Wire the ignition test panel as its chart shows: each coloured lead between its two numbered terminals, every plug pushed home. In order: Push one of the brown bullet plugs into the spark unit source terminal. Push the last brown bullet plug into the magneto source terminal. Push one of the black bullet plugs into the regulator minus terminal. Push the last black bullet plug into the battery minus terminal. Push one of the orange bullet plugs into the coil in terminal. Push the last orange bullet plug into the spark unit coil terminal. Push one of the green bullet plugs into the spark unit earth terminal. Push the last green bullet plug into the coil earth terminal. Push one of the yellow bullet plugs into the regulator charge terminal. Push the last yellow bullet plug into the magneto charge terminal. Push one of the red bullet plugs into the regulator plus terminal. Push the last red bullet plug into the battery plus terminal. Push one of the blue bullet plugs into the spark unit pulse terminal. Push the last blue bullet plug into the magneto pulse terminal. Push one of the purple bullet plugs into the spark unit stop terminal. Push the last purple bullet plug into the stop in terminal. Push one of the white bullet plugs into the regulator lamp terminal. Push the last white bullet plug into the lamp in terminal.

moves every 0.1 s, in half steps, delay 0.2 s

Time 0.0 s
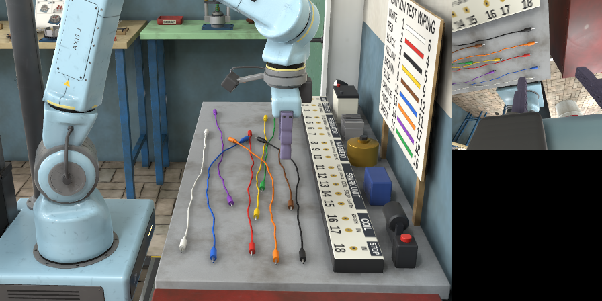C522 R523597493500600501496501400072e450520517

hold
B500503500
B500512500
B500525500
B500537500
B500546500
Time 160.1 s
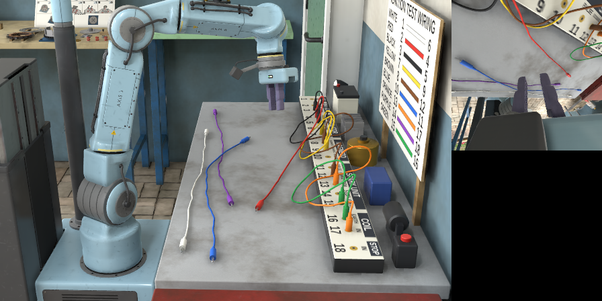C522 R526621602505596473557475421021e444569597

R483504407482482526500
R483506407482482526500
R482506409482482526500
R483506407482482526500
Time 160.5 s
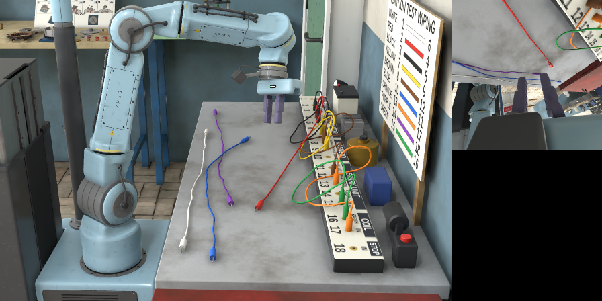C522 R522622582491591461571479433021e446569594

R483508407482482526500
R482520414483482527500e515504506
R485538422484482526500e521506511
R491552441483482523500
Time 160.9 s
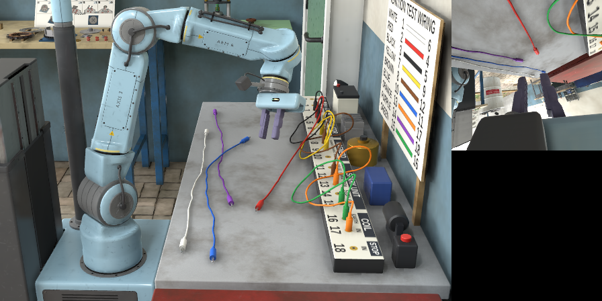C522 R518624561480582447583486446021e448569593

R493564462484484521500
R497562485489488517500
R500546496493492510500
R500528500
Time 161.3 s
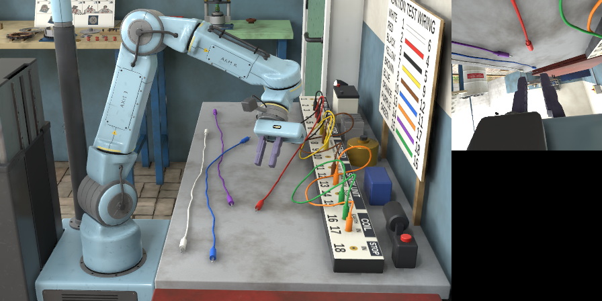C522 R516634548473571435591497459021e454571596

R501514503
R499504502500500500500
hold
R500500500
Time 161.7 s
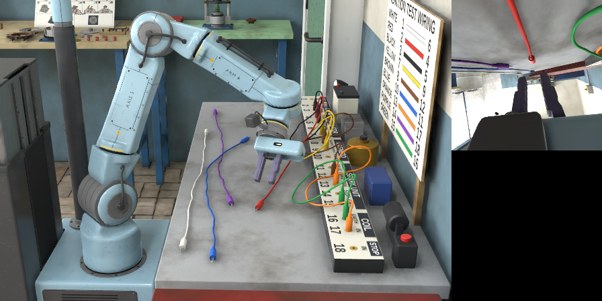C522 R516641547472567431593500462021e458573599

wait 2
R498508487500498500500
R493518474500494500500
R490524463500494500500
R488528462500494500500
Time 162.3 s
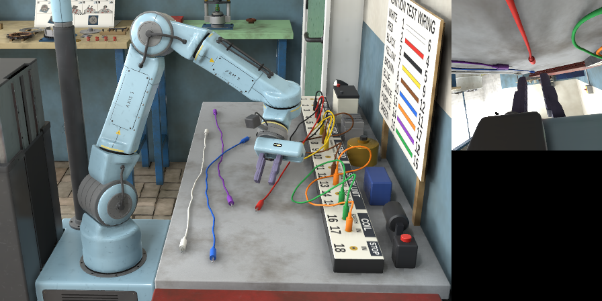C522 R516642546472567431593500463021e458573598

R492530473500494500500
R497526485
R499520493
R499512497
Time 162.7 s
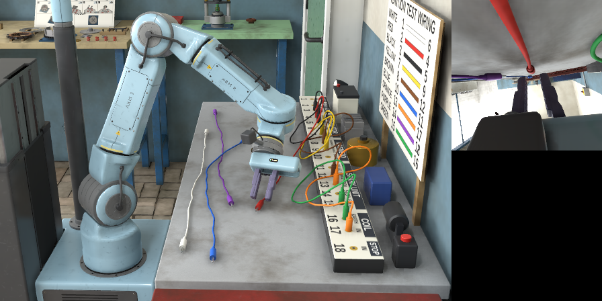C522 R513648539475567430594500467021e459573596

R500506500
R500504500
hold
hold
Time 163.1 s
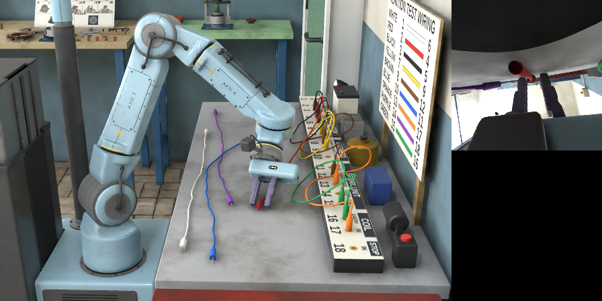C522 R513651538476567430594500467021e461573597

R500506500500500500479
hold
hold
hold
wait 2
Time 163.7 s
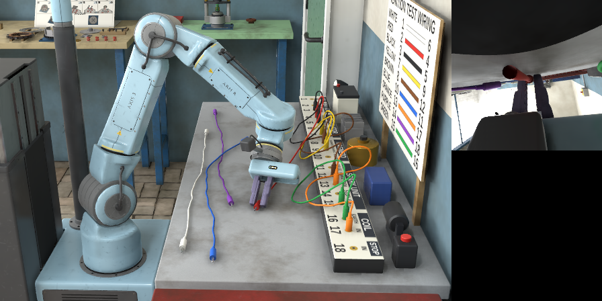C522 R513651538476566429594500467011e461574597

R500496500503500499500
R501482503
R499458506505502496500
R502436513507506490500
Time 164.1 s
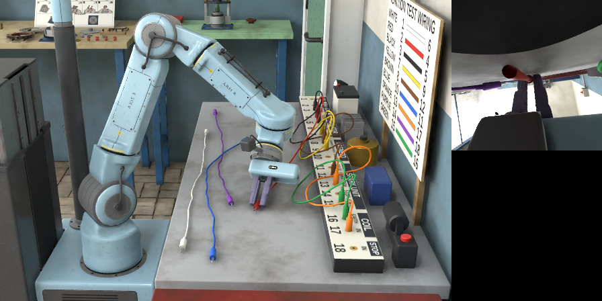C522 R513651538476567430595500467010e460573597

R504422522510512485500
R506418539512516481500
R508424558513516480500
R511442578514516478500
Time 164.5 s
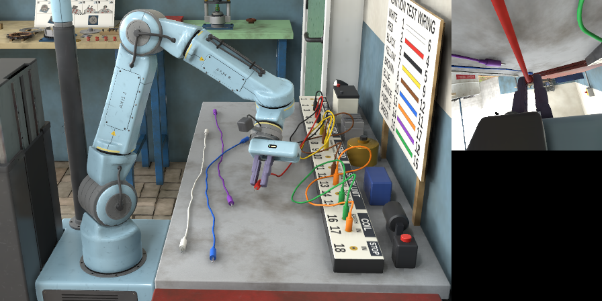C522 R514638541478572435593495463010e452570592

R512464592516518479500
R512478601516518479500
R512486606516516479500
R514490607517516477500
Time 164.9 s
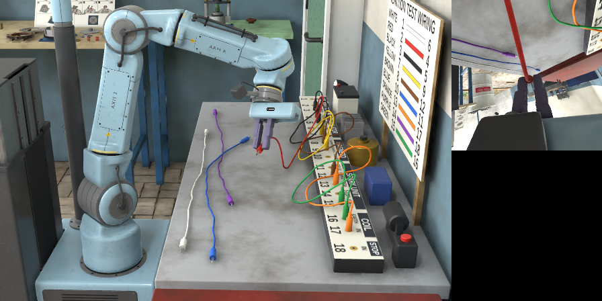C522 R516625557483582446586485451010e444568589

R514492607517518477500
R512492606517518477500
R514490607517516477500
R514490607517516477500
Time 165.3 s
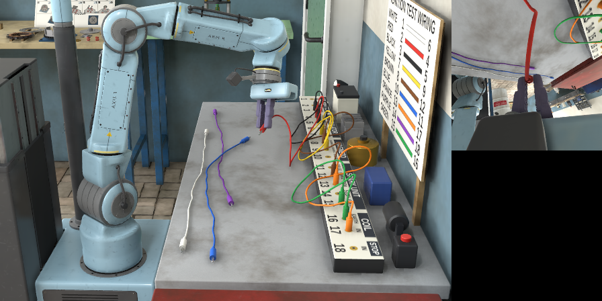C522 R518622580492590457575478438011e442568591

R513490604516516479500e499504527
R513490604516516479500
R514490607517516477500
R514490602517516477500
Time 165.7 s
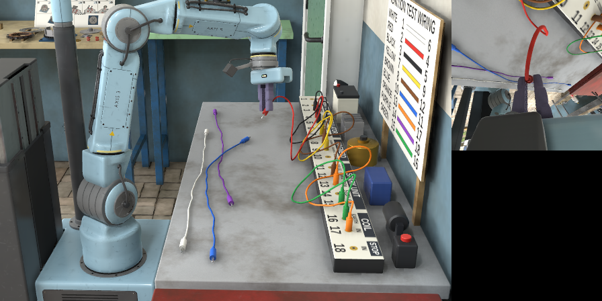C522 R521620603503595469563474426011e442568595

R513490604517516477500
R513490604515516476500
R514490602515516476500
R513490604517516477500
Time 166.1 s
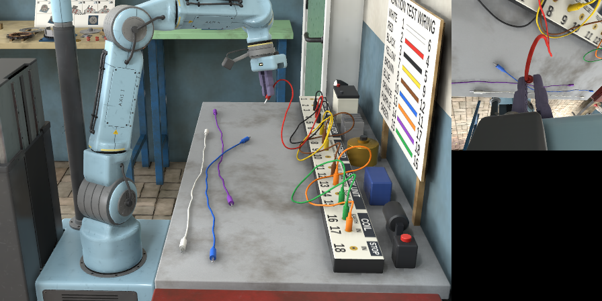C522 R524617627516596479548474416011e443569601

R514488602516516479500
R514488602516516479500
R516490603517516477500e503520558
R517490604517516477500
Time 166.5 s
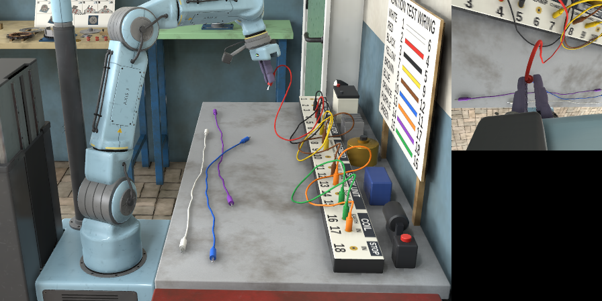C522 R527615650530594487533477408011e444572610

R523492602515516476500
R535498597515516476500
R549508587517516477500
R566524568517516477500
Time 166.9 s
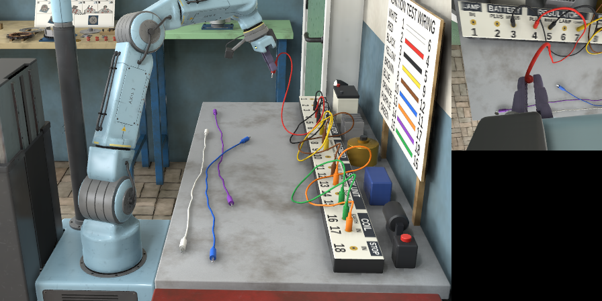C522 R530613672545589493517484403011e446578624

R579540544517516477500
R584552521515516476500
R579558505512512481500
R572562497507506490500
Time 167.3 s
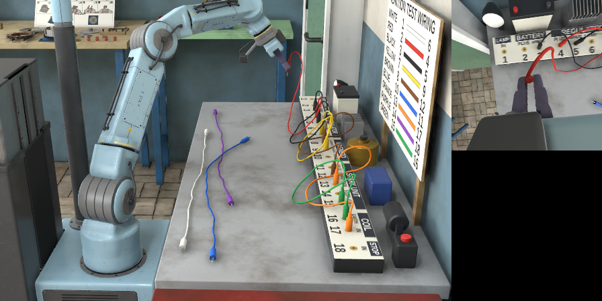C522 R544618688559581496503494400011e453587637

R557556494503502495500
R539548494
R521536495500500500500
R508522497
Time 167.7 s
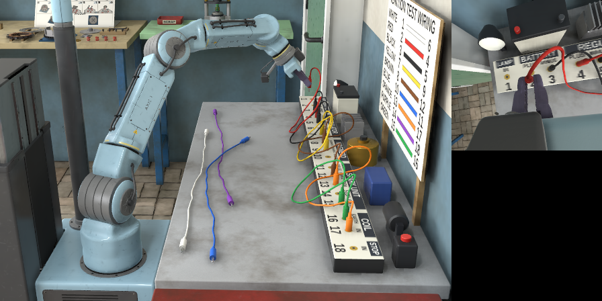C522 R559630689566575497496500400011e460593642

R501512498
hold
R501502498
hold
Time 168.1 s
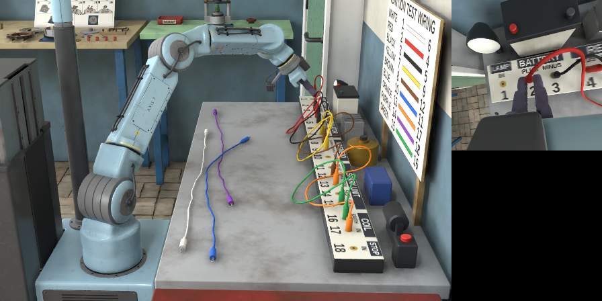C522 R562636689566575497496500400011e462595643

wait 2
R502506501
R501514503
R501516503
R500512500
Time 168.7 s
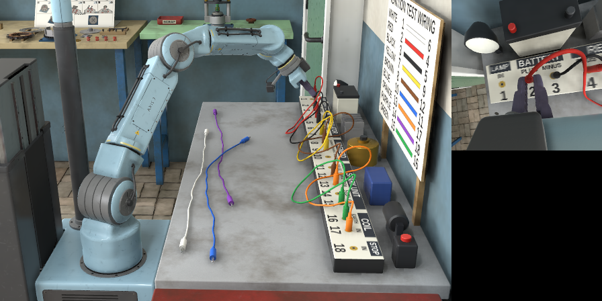C522 R562637689566575497496500400011e462595643

R500510500
R500510500
R500512500
R500514500
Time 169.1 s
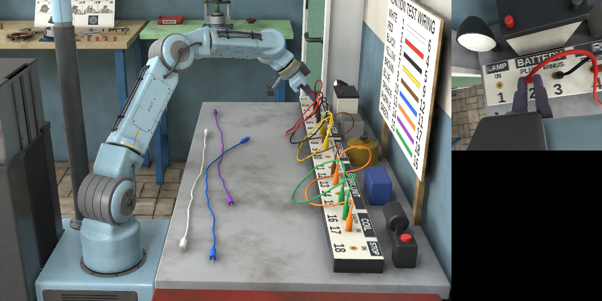C522 R562640689566575497496500400011e462595643

hold
R503508499
hold
hold
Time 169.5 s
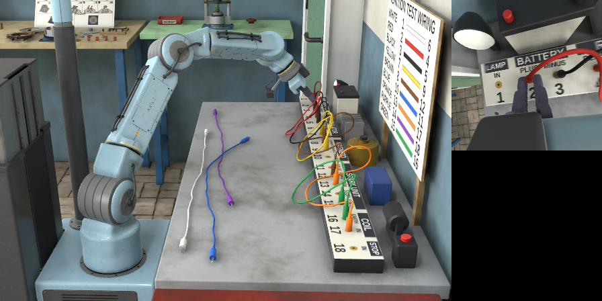C522 R562641689566575497496500400010e462596644

hold
R503508499
R503514499
R503520499
R503524499
R503524499
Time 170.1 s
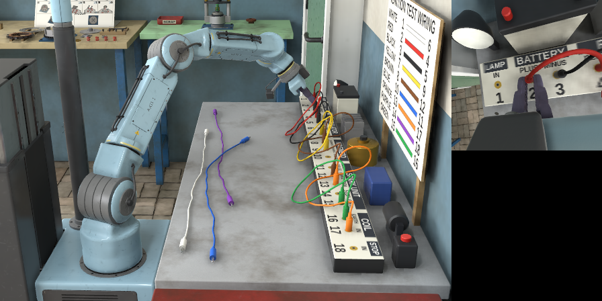C522 R562642689566575498496500400010e462596644

R503520499
hold
hold
hold
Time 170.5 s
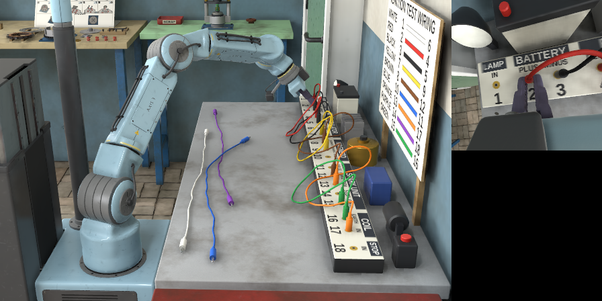C522 R562643689567574498496500400010e461596644

R503510499
R503504499
R503500499
R503498499
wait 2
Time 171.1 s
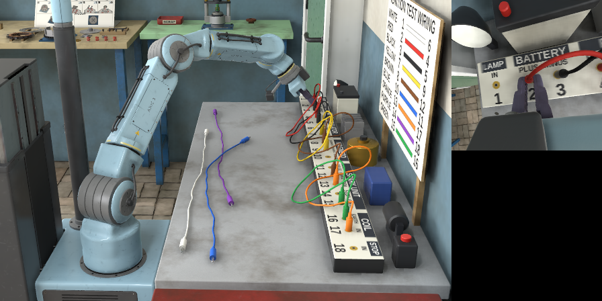C522 R562643689566575497496500400011e462596644

R503498499500500500510
hold
hold
hold
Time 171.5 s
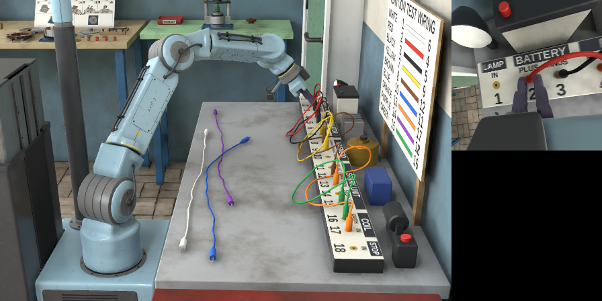C522 R562643689565576497496500400014e462596644

R500498500
R498498504
R490496506
R479492505
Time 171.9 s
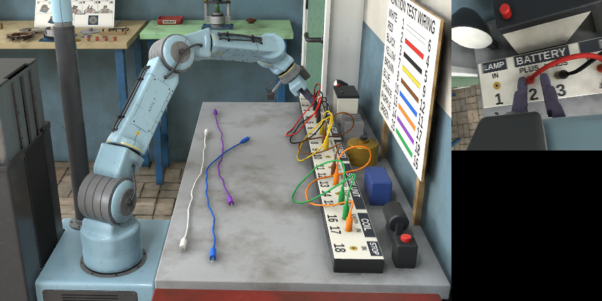C522 R562642689565576497496500400021e462596644

R467476503
R456456502
R451446503497496505500
R453444503493492514500
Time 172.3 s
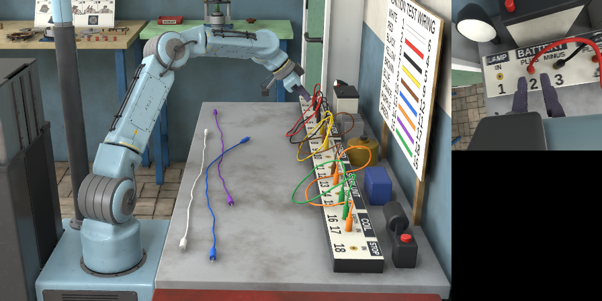C522 R557639690566576497496500400021e459594643

R458450498488488523500
R462456496485484528500
R463464489484482530500
R462470482484482530500
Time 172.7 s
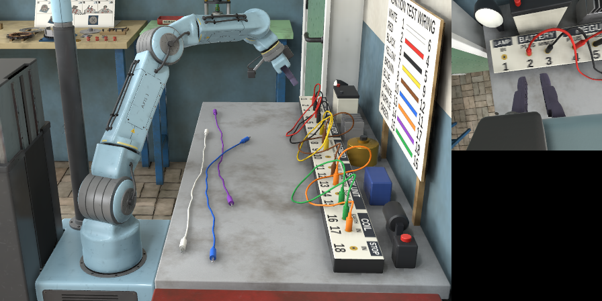C522 R546627690556583497504494400021e455589639

R462476473484484530500
R463484467484484530500
R464492461484482530500
R467498455484482530500
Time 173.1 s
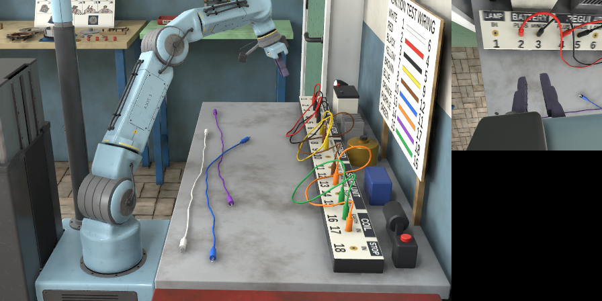C522 R538621685537593492519484403021e459589636

R468506454484484530500
R471510453484484530500
R473512452484482530500
R474514450483482532500
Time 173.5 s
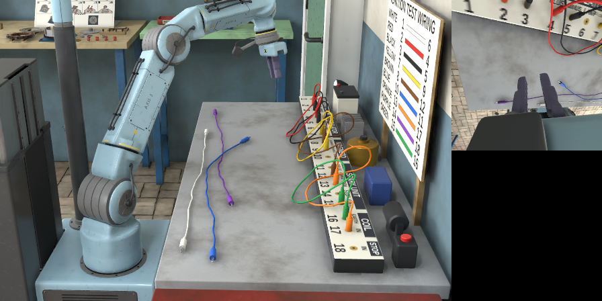C522 R530620676518597485535479409021e460587633

R473514452482484529500
R473514452482484529500
R473512452484484530500
R475510453484484530500
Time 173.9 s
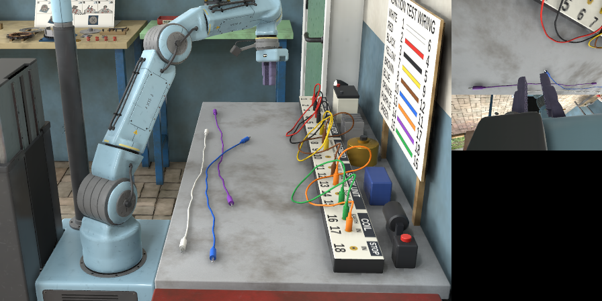C522 R525623665499597474552478417021e461585630

R475512453484482530500
R473514452484482530500
R473516452484484530500
R476520456484484530500
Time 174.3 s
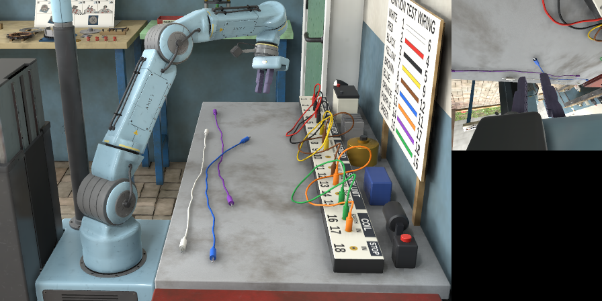C522 R519626655482591462567483427021e462585627

R477526458484482530500
R479530462483482527500
R482536470483484527500e503508515
R490540481486486527500e508516523
